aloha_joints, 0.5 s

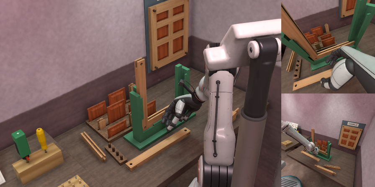R joints 63 19 120 44 49 -53, 437 -329 131, 27 61 -74, 63 -70 -34, 65, tips 21 23 176, 33 110 178, 9 110 178, -14 57 94, -31 55 84. Torso joints 430. Base. Camera -205 745 1133, 49 -67 -55, -83 -56 -5
[1.094, 0.328, 2.095, 0.772, 0.859, -0.931, 0.48, 0.021, 0.023, 0.176, 0.033, 0.110, 0.178, 0.009, 0.110, 0.178, -0.014, 0.057, 0.094, -0.031, 0.055, 0.084, 0.430, 0.000, 0.000, 0.000]

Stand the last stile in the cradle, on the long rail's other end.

[1.048, 0.303, 2.165, 0.953, 0.674, -1.333, 0.48, 0.021, 0.023, 0.176, 0.033, 0.110, 0.178, 0.009, 0.110, 0.178, -0.014, 0.057, 0.094, -0.030, 0.055, 0.084, 0.430, 0.000, 0.000, 0.000]
